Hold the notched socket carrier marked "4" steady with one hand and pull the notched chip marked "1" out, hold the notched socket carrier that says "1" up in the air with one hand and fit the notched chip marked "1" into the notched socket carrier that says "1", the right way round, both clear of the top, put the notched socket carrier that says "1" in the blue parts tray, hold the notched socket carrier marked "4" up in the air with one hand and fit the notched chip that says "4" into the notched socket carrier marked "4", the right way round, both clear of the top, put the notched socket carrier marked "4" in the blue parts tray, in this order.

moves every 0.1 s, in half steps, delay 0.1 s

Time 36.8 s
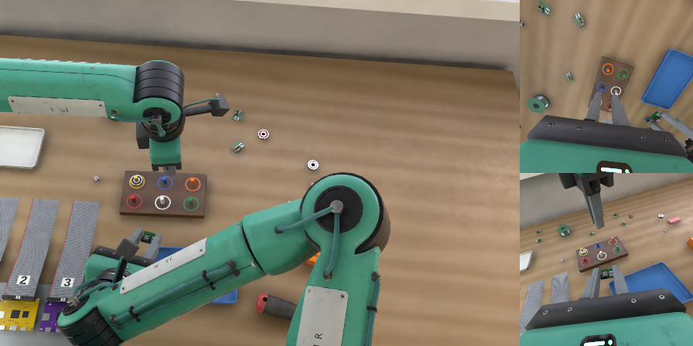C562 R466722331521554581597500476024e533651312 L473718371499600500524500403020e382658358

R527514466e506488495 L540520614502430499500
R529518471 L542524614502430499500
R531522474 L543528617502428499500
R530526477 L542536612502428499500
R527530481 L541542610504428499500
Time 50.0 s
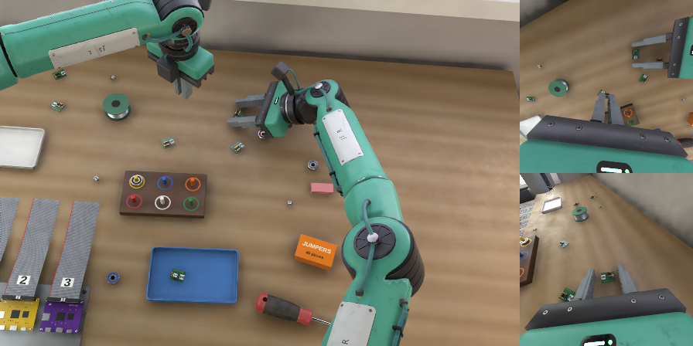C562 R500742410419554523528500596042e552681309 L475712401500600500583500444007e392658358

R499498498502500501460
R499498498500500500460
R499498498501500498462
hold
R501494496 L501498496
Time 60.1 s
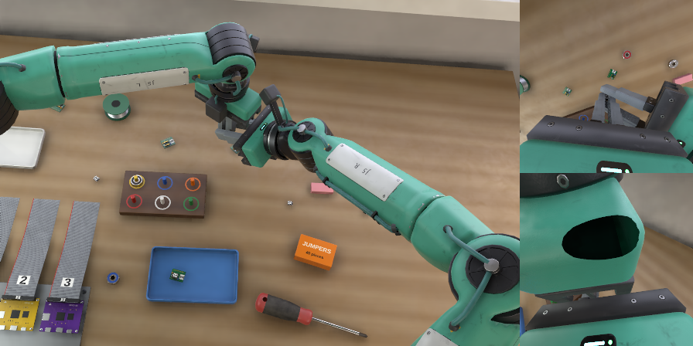C562 R495722388431554547556499583024e576649291 L496720386499600499583500444007e407662359

hold
L498496499
L498492499
L501492498
L501496498
L501500498
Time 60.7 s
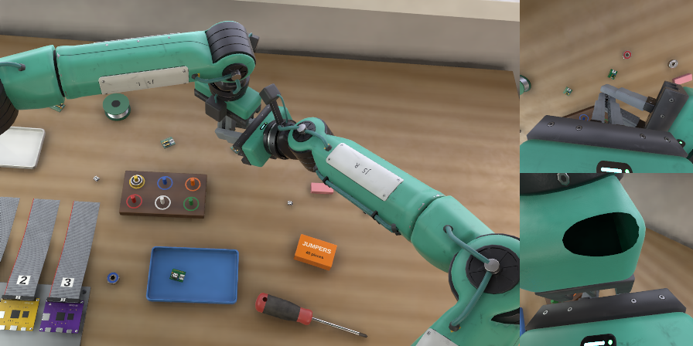C562 R495721388431554548556499583024e576649290 L496719386499600499583500444007e407661359

L501504498
L499504498
L499504498
hold
hold
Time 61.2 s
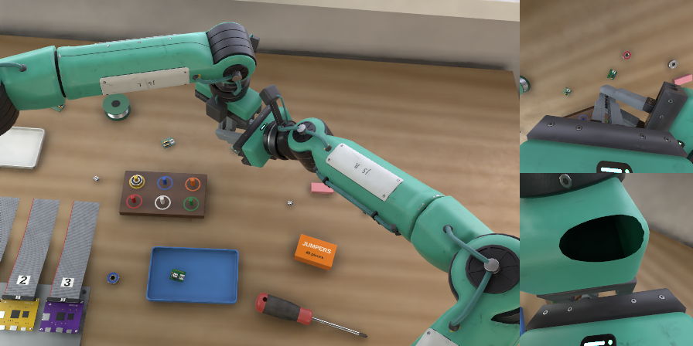C562 R495722388431554547556499583024e576649291 L496720386499600499583500444007e407662359

hold
L498496499
L498492499
hold
L501496498
L501500498
L501502498
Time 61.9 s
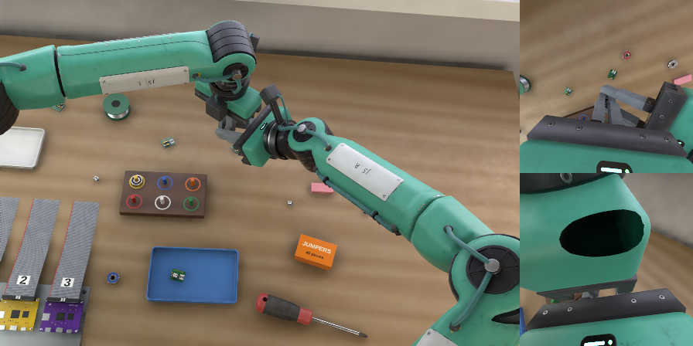C562 R495721388431554548556499583024e576649290 L496719386499600499583500444007e408661359

L499504498
L499504498
hold
hold
L499502498
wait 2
L498496499
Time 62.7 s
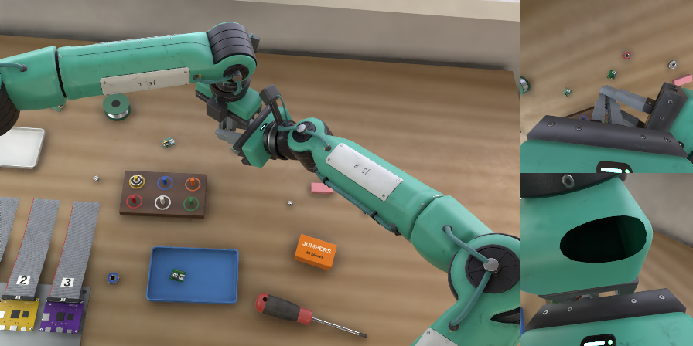C562 R495722388431554547556500583024e576649291 L496720386499600499583500444007e408662359

L498492499
L497492495
L498496493
L498500493
L499504496
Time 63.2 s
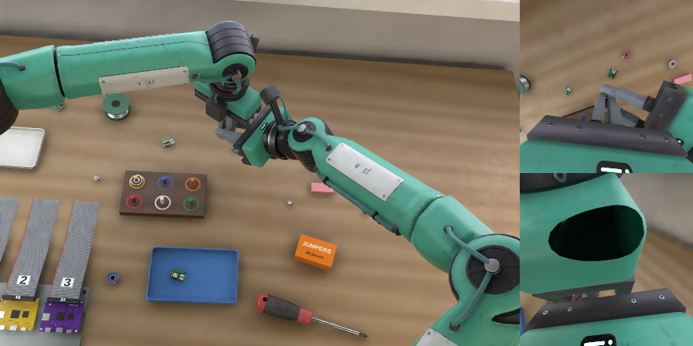C562 R495721388431554547556499583024e576649290 L496719386499600499583500444007e407661359

L499506498
L499504498
hold
L497502497
hold
hold
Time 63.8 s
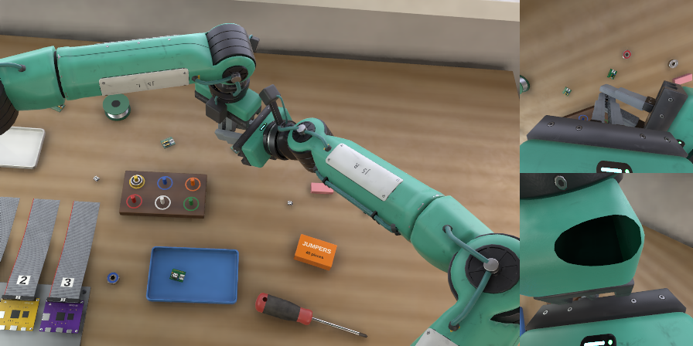C562 R495722388431554547556499583024e576649291 L496720386499600500583500444007e407662359

L498496499
L500492500
L499492498
L497496495
L497500497
L497502497
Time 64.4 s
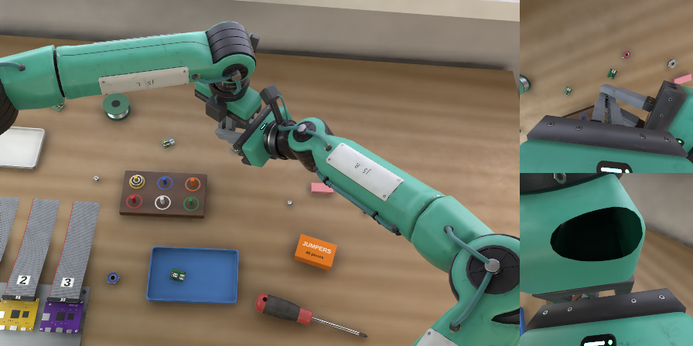C562 R495721388431554547556500583024e576649290 L496719386499600500583500444007e407661359

L499504498
L499506498
hold
hold
hold
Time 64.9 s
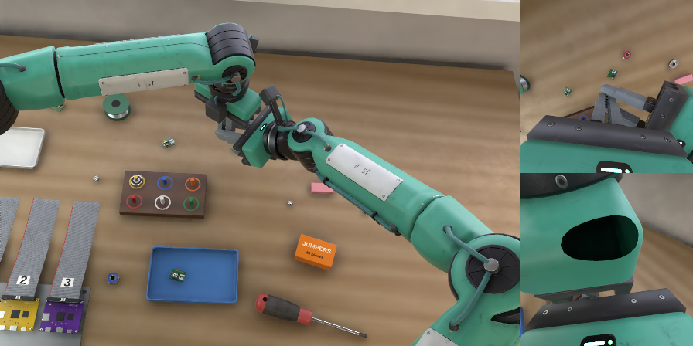C562 R495722388431554547556499583024e576649291 L496720386499600499583500444007e407662359

L492494500
L484484506
L476478512
L470478516
L471486514
L470492516
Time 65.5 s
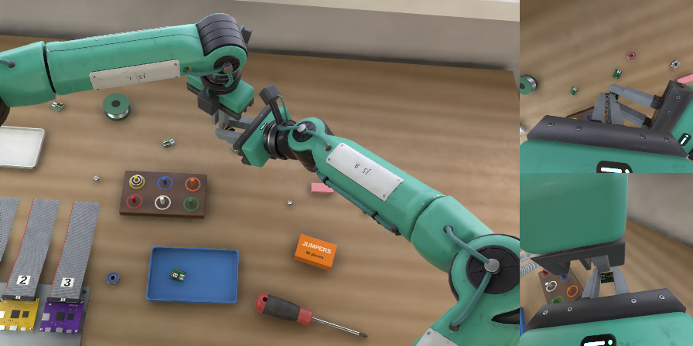C562 R495721388431554548556499583024e576649290 L491716389499600499583500444007e403660359

L476498512
L483498508
L491500504
hold
hold
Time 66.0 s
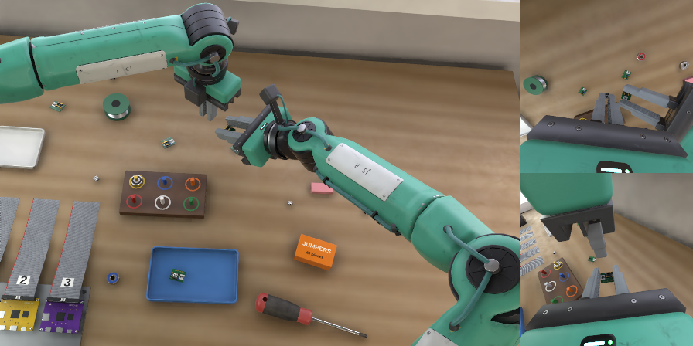C562 R495721388431554548556499583024e576649290 L487716392499600499583500444007e400660359

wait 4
L506502495
L510506495
L517508491
L520506487
L523502484499500502500
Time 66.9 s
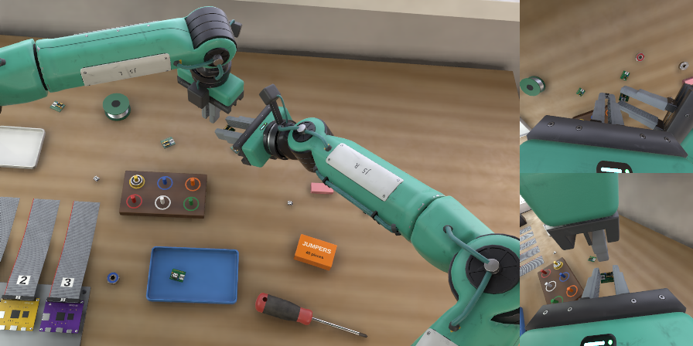C562 R495721388431554548556499583024e576649291 L490718391499600499582500443007e403661359

L524500482
L524500482
L520500483498500499500
L512498487
L507498492
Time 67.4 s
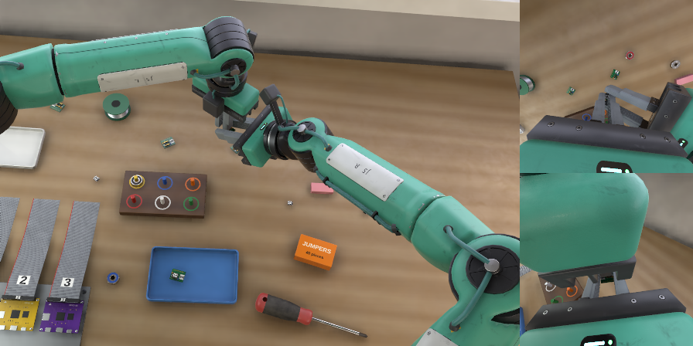C562 R495721388431554548556499583024e576649291 L495718387498600498583500443007e408661359

L504500495
L501504496
L499506498
hold
L499504498
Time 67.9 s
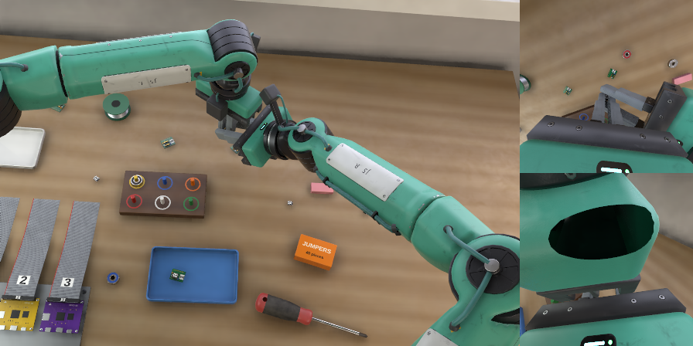C562 R495721388431554548556499583024e576649291 L496719386498600498583500444007e408662359

L499504498
hold
hold
L499496498
L499492498e507492498
hold
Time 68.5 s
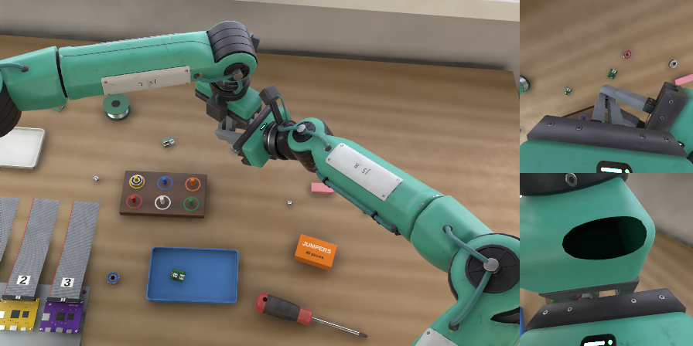C562 R495721388431554547556499583024e576649290 L496719386498600498583500444007e408661358

hold
L498500499
L498504499
L499504498
L499504498
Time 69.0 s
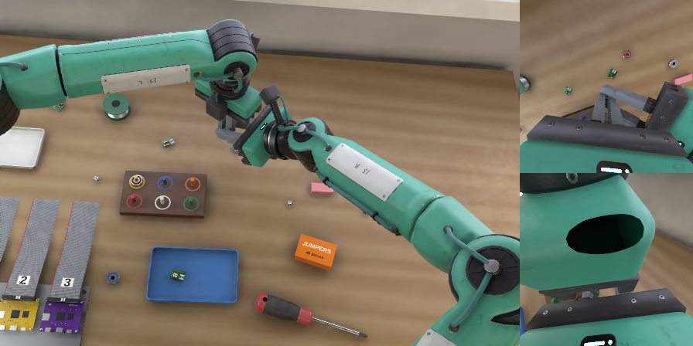C562 R495722388431554547556500583024e576649290 L496719386498600498583500444007e408661358

L499504498
hold
hold
L499496498
L499492498
L499492498
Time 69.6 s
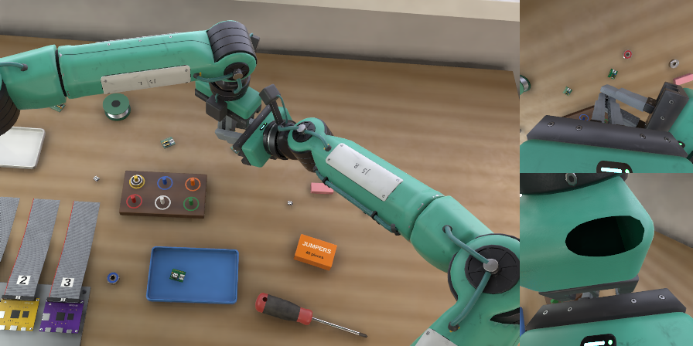C562 R495721388431554548556499583024e576649290 L496719386498600498583500444007e408661358

L499496498
L499500498
L499504498
L499504498
L499504498
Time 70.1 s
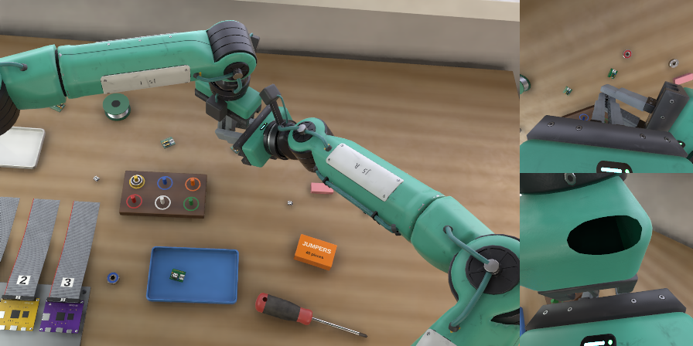C562 R495722388431554547556499583024e576649290 L496719386498600498583500444007e408661358

L499504498
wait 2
L499496498
L501492498
L499492498
L499496498
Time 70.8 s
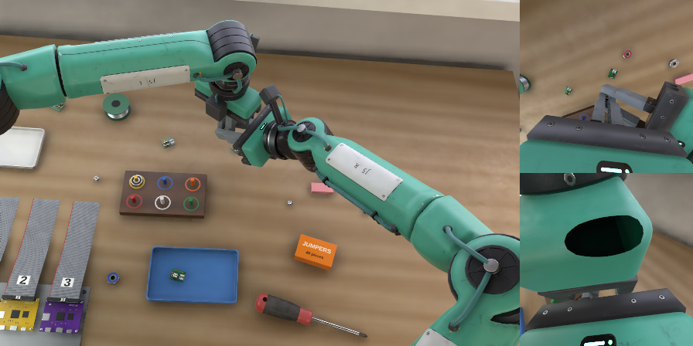C562 R495721388431554548556499583024e576649290 L496719386498600498583500444007e408661358

L498500499
L498504499
L499504498
L499504498
L499504498
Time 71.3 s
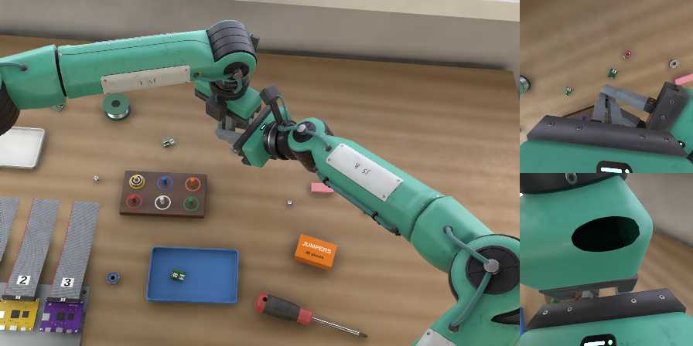C562 R495722388431554547556500583024e576649290 L496720386498600498583500444007e408661358

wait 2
L499496498
L501492498
L499492498
hold
L496500499
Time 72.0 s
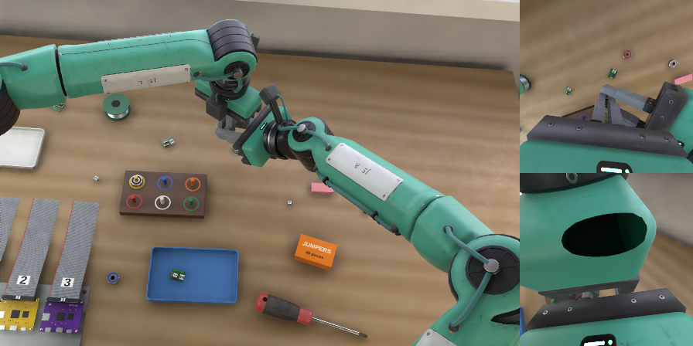C562 R495721388431554548556499583024e576649290 L496719386498600498583500444007e408661358

L498504499
L499506498
L499504498
L499502498
hold
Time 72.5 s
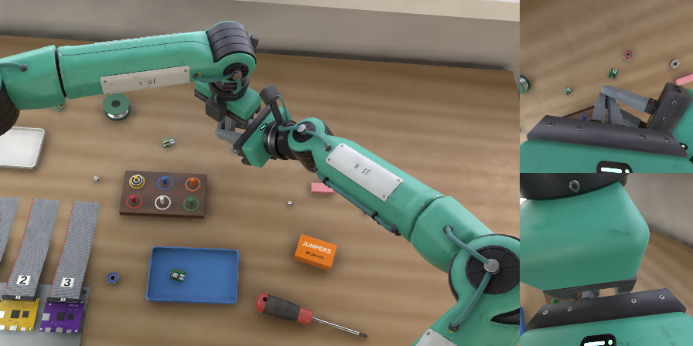C562 R495722388431554547556499583024e576649290 L496720386498600498583500444007e408661358

hold
L499504498
L501510498
L499514498
L499516498
L499514498
L499514498
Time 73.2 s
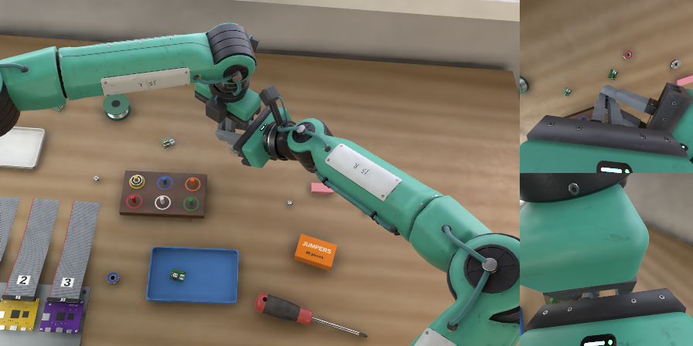C562 R495723388431555547556500583024e576649291 L496721386498600498583500444007e408662359

hold
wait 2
L499504498
L499498498
L499494498
L499492496
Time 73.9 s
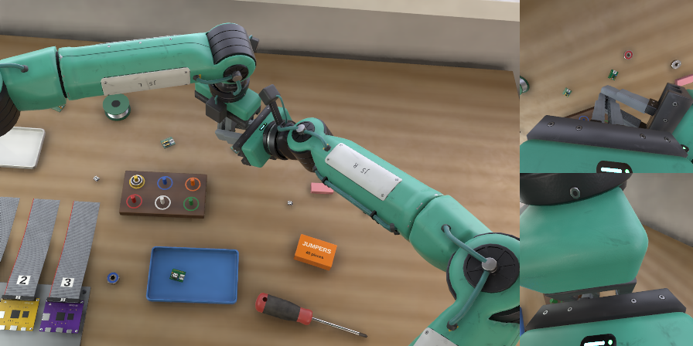C562 R495722388431555547556500583024e576649291 L496720387498600498583500444007e408662358

L499492496
L501492498
hold
hold
hold
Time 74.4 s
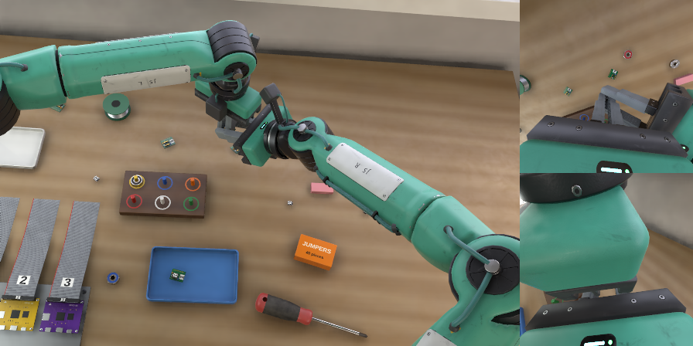C562 R495721388431554548556499583024e576649290 L496720387498600498583500444007e408661358

L499496498500500500510
L499496498500500500508
hold
L499498498
L499496498
L499492498
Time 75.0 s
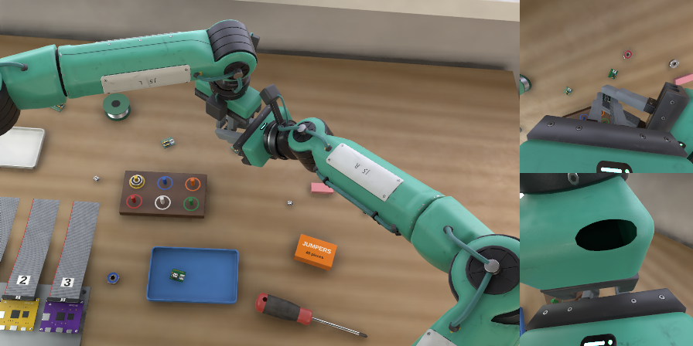C562 R495721388431554548556499583024e576649290 L496719386498600498583500444015e408661358

L496488501
L488484505
L476482512
L463482520
L460486524
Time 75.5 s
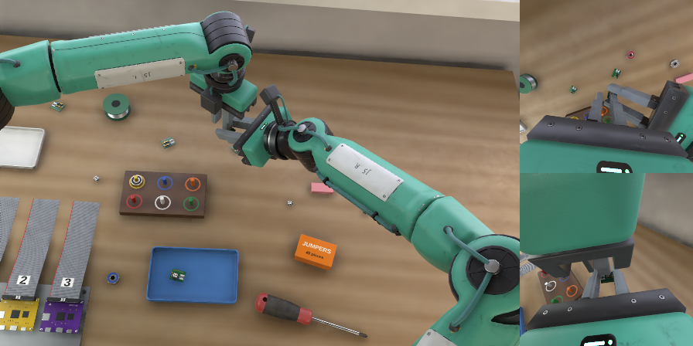C562 R495721388431554548556499583024e576649290 L491716389498600498583500444015e404659358

L467492520
R505496489500496500500 L475494514
R516494473500486500500 L476494510
R519492441500472500500 L468490511
R517494401500456500500e544512465 L451482519
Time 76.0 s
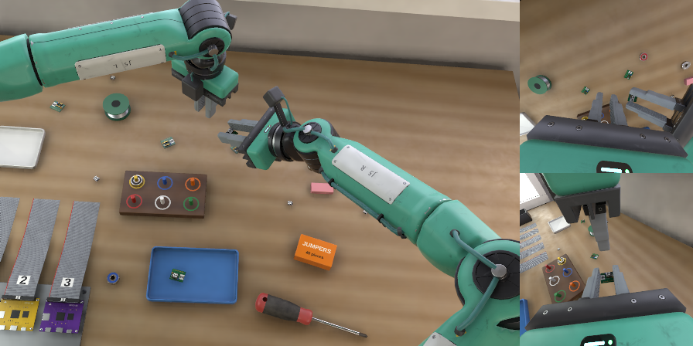C562 R498721380425554538544499590024e580650287 L483714394498600498582500443015e398659359

R504496372500448500500e543508460 L439472522
R495500361500444500500e538508463 L436464521
R487506359498442499500e526510474 L436462519
R483510359498440499500e517510484 L440458520
R478520360498440499500e510514493 L441458518
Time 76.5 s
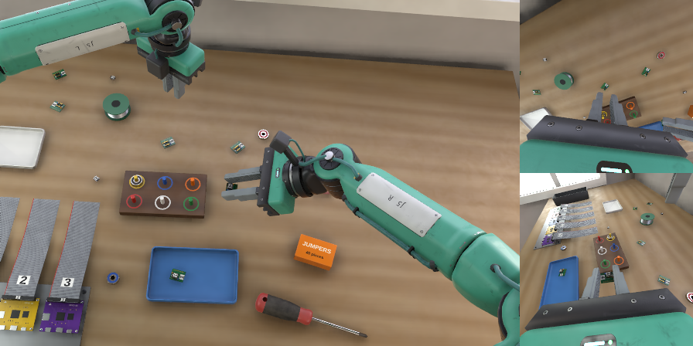C562 R496722348416554502502499600024e589651278 L468706400498600498582500443015e386656358

R477528364500442500500e504514501 L441456516
R477538379501444498500 L446458515
R479546400499448498500 L452460513
R485548429498456499500 L464472508
R494540465500470500500 L477482506
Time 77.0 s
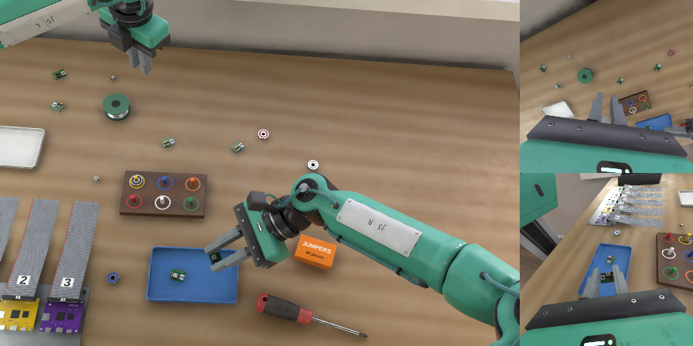C562 R491731321424554464457500590024e588656281 L455696404499600498582500443015e378652355

R498526485500484500500 L489488503
hold
R499502496 L499496496
hold
hold
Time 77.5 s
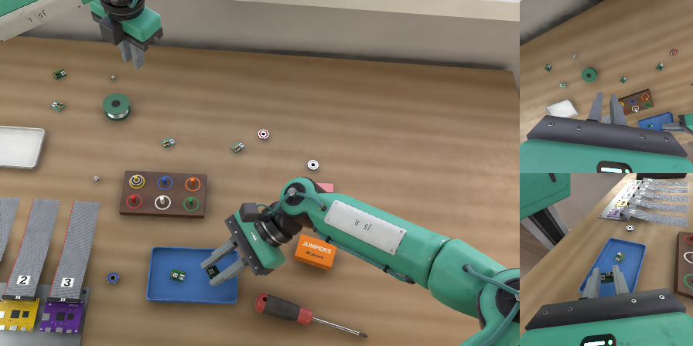C562 R490735319427554459451500587024e587659283 L454695405498600498582500443015e377652355

hold
hold
R500498500 L501498498
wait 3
R501502498
R501506498
R501510498e491504510
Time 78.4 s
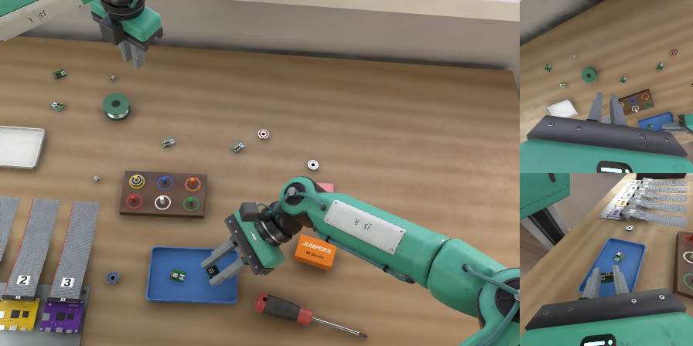C562 R491735320427554459451500587024e587659284 L454695405498600498582500443015e377652355

R499510498e491504510
R498510499
R501510498 L501498498
R501510498
R501508498
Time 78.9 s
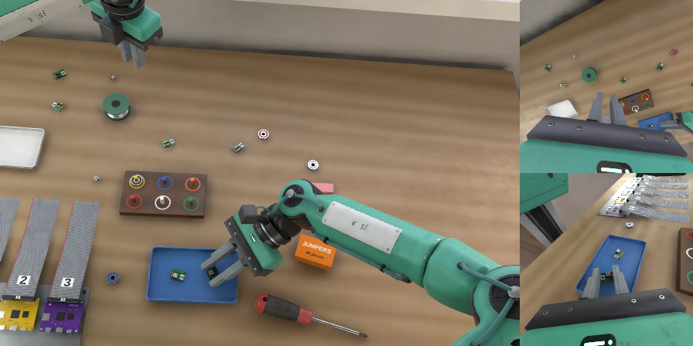C562 R490738320427554459451500587024e586660285 L454695405498600498582500443015e377652355

R501506498
R501504498
R499504498
R499504498
hold
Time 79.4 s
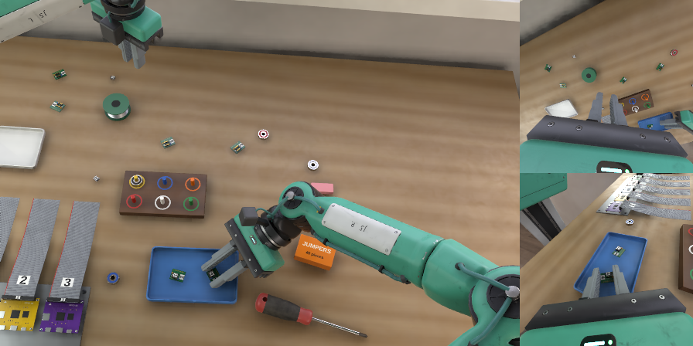C562 R490740320427554459451500587024e586661285 L454695405498600498582500443015e377652355

R501498498
hold
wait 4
R501498498500500500515
R501494498
R502482499
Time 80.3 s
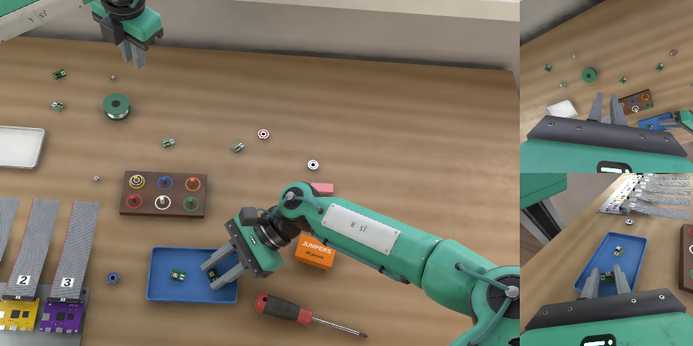C562 R491740320427554459451500587039e586661285 L454695405498600498582500443015e377652355

R504468499
R517444507
R529422515e508462481
R541414523e509458478
R547420524e509464478
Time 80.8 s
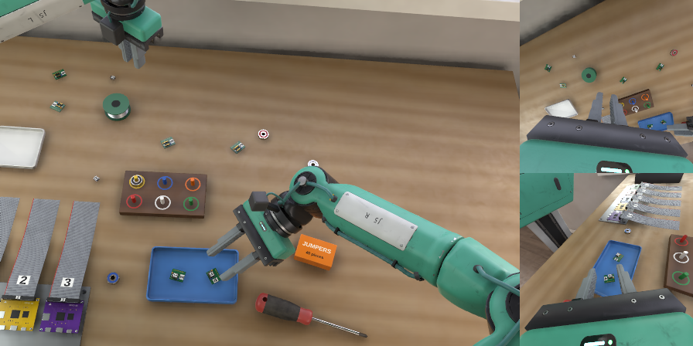C562 R497723324427555459451500587039e588653280 L454695405498600498582500443015e377652355

R545434524
R539446522
R527464514
R519476508
R508488502
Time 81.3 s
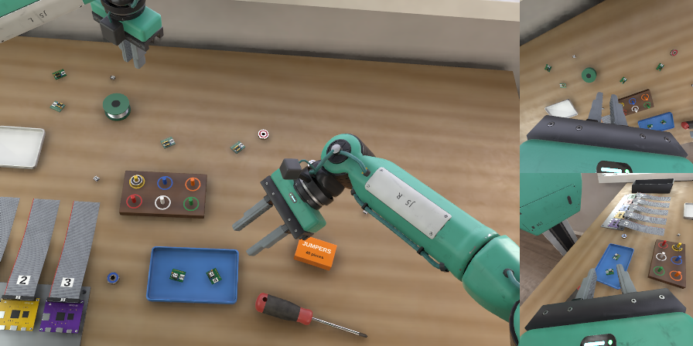C562 R505713328427554459451500587039e590648276 L454695405498600498582500443015e377652355

hold
hold
hold
hold
hold
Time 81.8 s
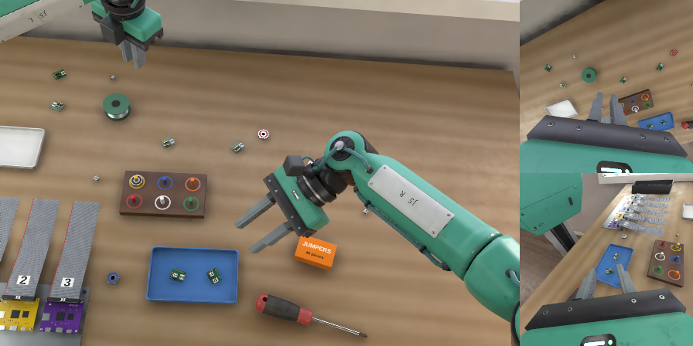C562 R506712328427554459451500587039e590648276 L454695405498600498582500443015e377652355

hold
hold
hold
